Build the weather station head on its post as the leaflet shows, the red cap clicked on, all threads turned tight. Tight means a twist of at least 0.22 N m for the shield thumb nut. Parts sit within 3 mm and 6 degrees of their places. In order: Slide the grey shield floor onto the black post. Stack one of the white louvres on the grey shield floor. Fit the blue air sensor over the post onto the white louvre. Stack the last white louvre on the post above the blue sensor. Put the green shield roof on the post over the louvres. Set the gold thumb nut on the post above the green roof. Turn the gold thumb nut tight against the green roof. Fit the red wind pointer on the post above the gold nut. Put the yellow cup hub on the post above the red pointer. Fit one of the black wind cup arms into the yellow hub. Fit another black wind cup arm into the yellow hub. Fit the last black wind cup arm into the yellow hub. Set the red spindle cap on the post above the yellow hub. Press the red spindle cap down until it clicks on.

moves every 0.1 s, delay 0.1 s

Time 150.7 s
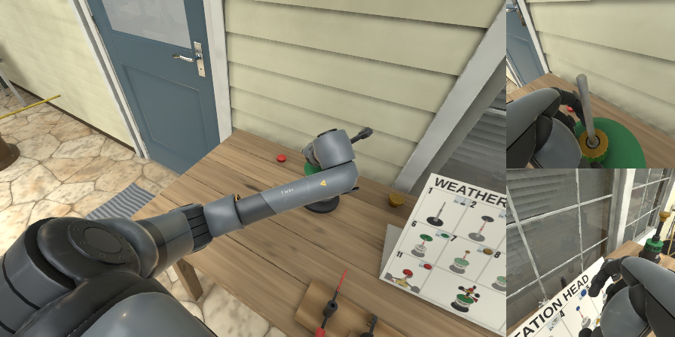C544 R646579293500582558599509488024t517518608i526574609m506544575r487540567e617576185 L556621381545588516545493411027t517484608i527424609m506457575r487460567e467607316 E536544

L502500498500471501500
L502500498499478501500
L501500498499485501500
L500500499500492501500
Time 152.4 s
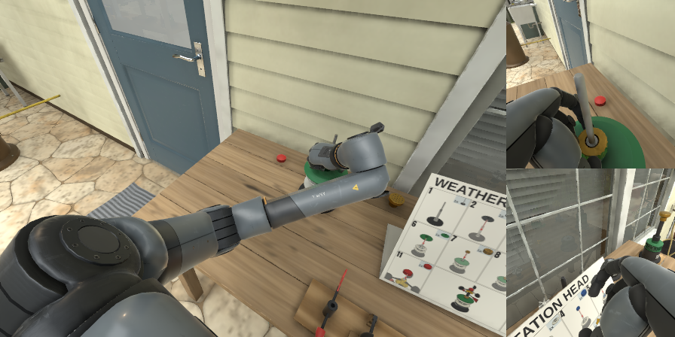C544 R646579293500582558599509488024t517518608i526574609m506544575r487540567e616576185 L556621380535588531576493435018t517478608i526431609m506457575r487460567e480605314 E536544

L499500502500532500500i499508497
L499500502500537500500t500491498i499510497m500500497r500500497
L499499503500541500500m500500497r500500497e458496509
L499500503499543499500m500500497
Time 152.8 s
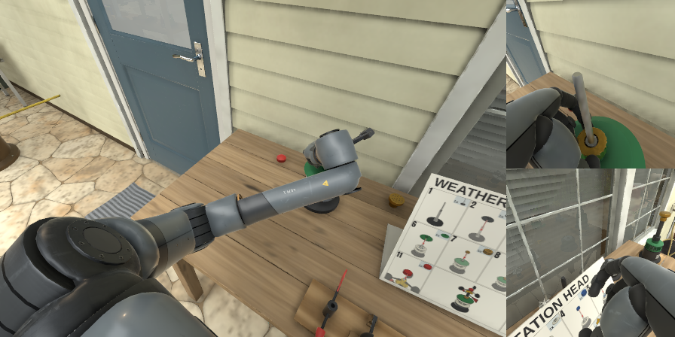C544 R646579293499582558599509488024t517518608i526574609m506544575r487540567e616576185 L556622381545588513539494408016t517476607i526432608m506457572r487460564e465607317 E536544

L500500504499544499500t502493498m500500497r500500497
L501500504500544500500
L501501503500543500500i499510496m500500497r500500497
L502501503500543499500
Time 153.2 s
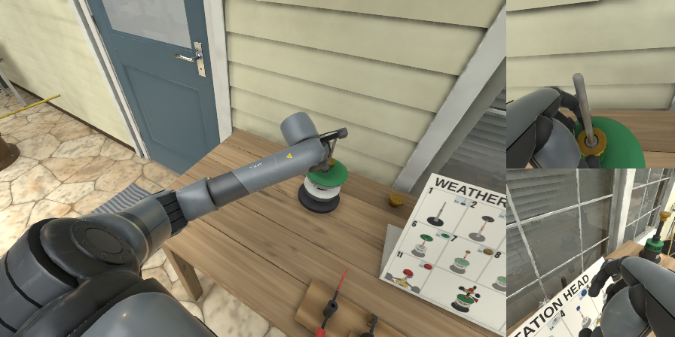C544 R646579293500582558599509488024t517518608i526574609m506544575r487540567e617576185 L556621381545588486483493402015t516476607i526432609m506457568r487460560e452601322 E536544

L502501503499544499500m500500497r500499498
L503500503500544500500
L503500503500542500500
L504500502500539500500m500499499r500499499
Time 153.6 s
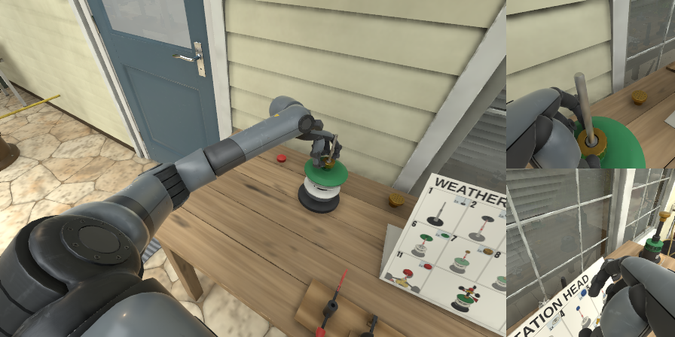C544 R646579293500582558599509488024t517518608i526574609m506544575r487540567e617576185 L557621381528588461427493432015t517476607i526432609m506457565r487459558e456590331 E536544

L504500501500534500500
L503500501500528500500
L503500500500522500500
L502500500500516500500
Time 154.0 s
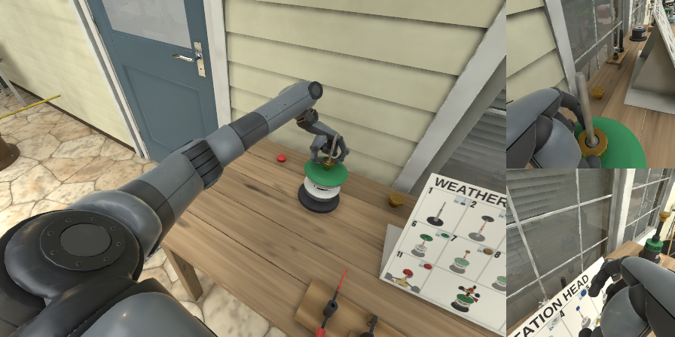C544 R646579293500582558599509488024t517518608i526574609m506544575r487540567e617576185 L557622381502588453401494485016t517476608i526432609m506456564r487458557e474579335 E536544

hold
L501500500500503501500
hold
hold
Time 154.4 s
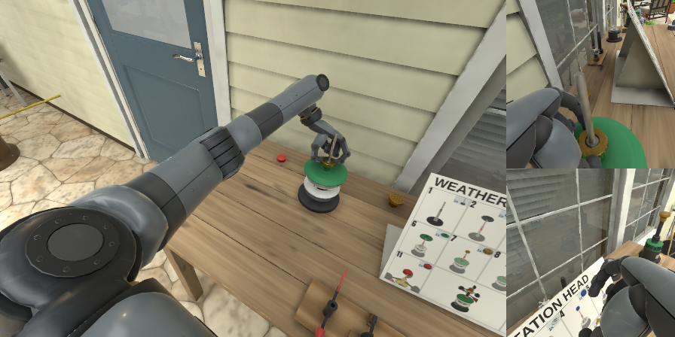C544 R646579293500582558599509488024t517518608i526574609m506544575r487540567e617576186 L557622381496588453400495499016t517476608i526433609m506456564r487458557e483573335 E536544

L500500500499499501500t501494498i500507497r500499500
L500500500499498501500t500498499i500503499r500499500
Lt500501500i500499500r500501500
L500500500500498500500t500502500i500499500r500501500
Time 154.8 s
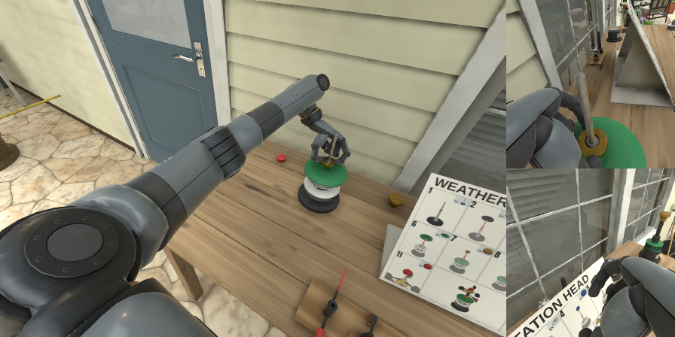C544 R646579293500582558599509488024t517518608i526574609m506544575r487540567e617576185 L557622381496588452400495499016t517476608i526432609m506456564r486457557e483573335 E536544

L500500500500493500500t500503500i500498500
L499500500500488501500t500503500i500498500
L498500499500482501500t501506500i501494500m500500502r500500502
L497501499500475500500t501506500i501493499m500500506r500501505
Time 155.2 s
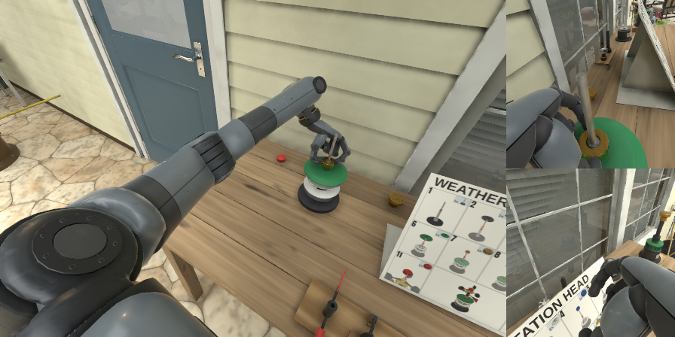C544 R646579293499582558599509488024t517518608i526574609m506544575r487540567e616576185 L557621381500588452401494489020t517480608i526430610m506456564r487458557e476577335 E536544

L496501499500468500500t500503500m500501507r500501505
L496500499500463500500m500501507r500501506
L497500497500459500500m500500505r500501505
L498500496499457500500m500500504
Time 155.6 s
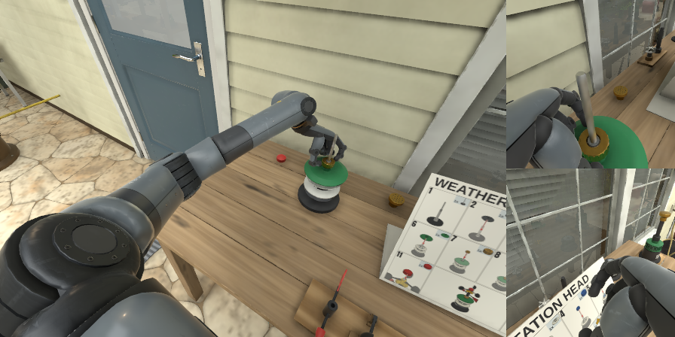C544 R646579293499582558599509488024t517518608i526574609m506544575r487540567e617576185 L556622382520588458416494446028t517484608i527423609m506457571r487459562e458588332 E536544

L499499496499457500500r500500502
L500499496500456499500r500500501
L500500496500456499500r500500501
L500500496500456500500
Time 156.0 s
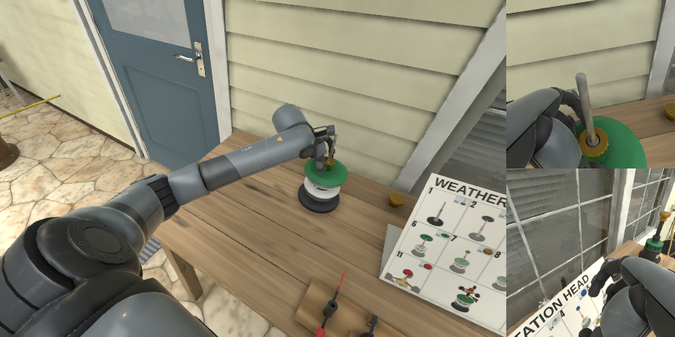C544 R646579293500582558599509488024t517518608i526574609m506544575r487540567e617576185 L556621381542588478465493406028t517484608i527423609m506457575r487460566e449597325 E536544

L501500497500455501500
L501501496500455501500
L502501496500457501500e543505493
L502500497500460501500e544500495
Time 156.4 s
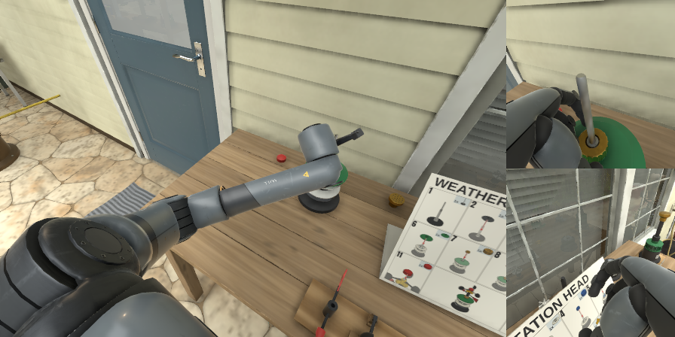C544 R646579293500582558599509488024t517518608i526574609m506544575r487540567e617576185 L556621381547588508530493405028t517484608i527423609m506457575r487460567e460605319 E536544

L502500498500465501500
L502501497499471501500
L502500498499478501500
L501500499500485501500
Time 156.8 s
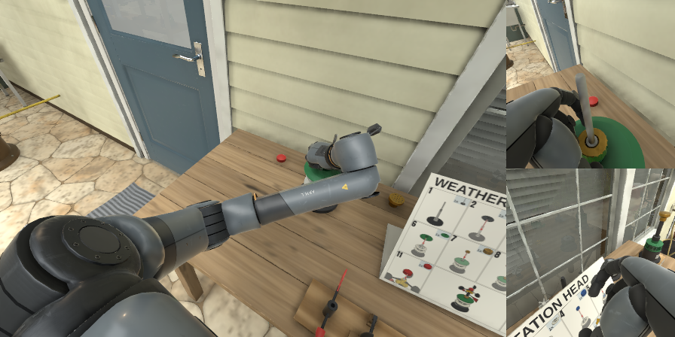C544 R646579293500582558599509488024t517518608i526574609m506544575r487540567e616576185 L556621380538588529570493429028t517484608i527423609m506457575r487460567e477604317 E536544

L500500499500492501500
hold
hold
hold
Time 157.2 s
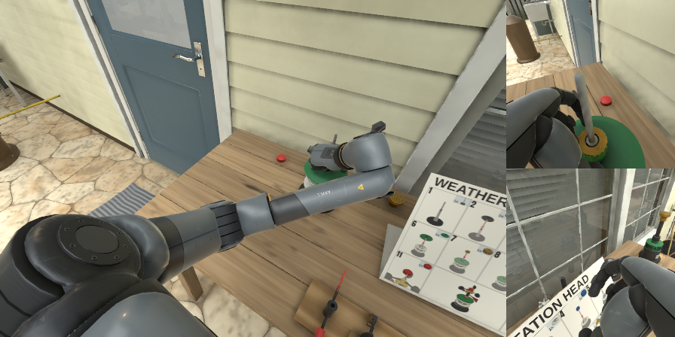C544 R646579293500582558599509488024t517518608i526574609m506544575r487540567e616576185 L556621380531588535583493444028t517484608i527423609m506457575r487460567e483603316 E536544

L500500500500501500500t500497500i500502501
Lt500495500i499505501
L499500500500501501500t500495500
L499500500500502501500t500496500i499505500
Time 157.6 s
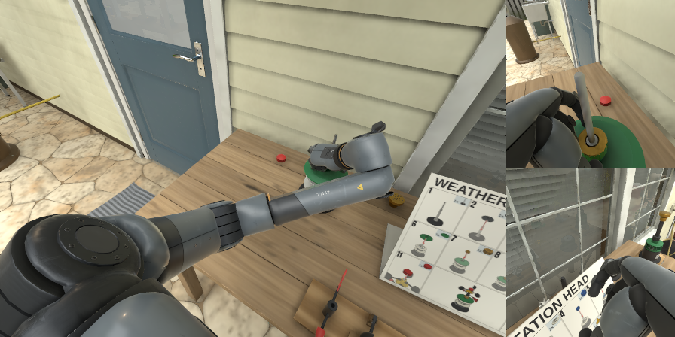C544 R646579293500582558599509488024t517518608i526574609m506544575r487540567e616576185 L556621380531588535582493443023t517481608i526426610m506457575r487460567e483603316 E536544

L500500500500502500500i499506500
L500500500500502500500
L499500500500506500500t500498500
L499500500500512500500t500497500i500500499
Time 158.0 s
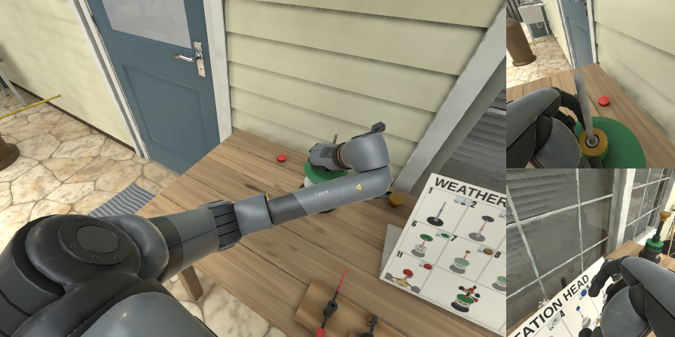C544 R646579293500582558599509488024t517518608i526574609m506544575r487540567e616576185 L556621380532589534580494440018t517478608i526431610m506457575r487460567e482603316 E536544

L499500501500519499500t500499499i500504498e476502506
L499500502500524499500t500496498i499508497m500500497r500500497
L499500503500531500500t500493497i499511496
L499499503500537500500m500500497r500500497
